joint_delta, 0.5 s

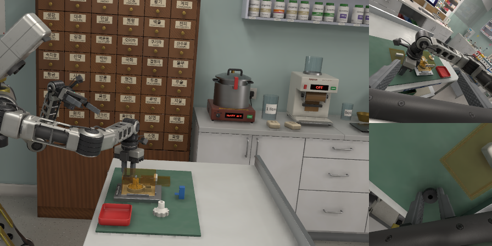R joints 77 26 -82 76 -102 89 8, 523 -127 863, 0 1 -100, 67 -75 0, 25. L joints 31 16 -12 139 -120 81 24, 388 27 1113, 48 -84 -24, -75 -54 38, 110. Torso joints 386. Camera 3 -1825 1540, 39 89 -24, 92 -39 7

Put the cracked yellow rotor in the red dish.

R513503506508509516510517 L500500500501500500500500
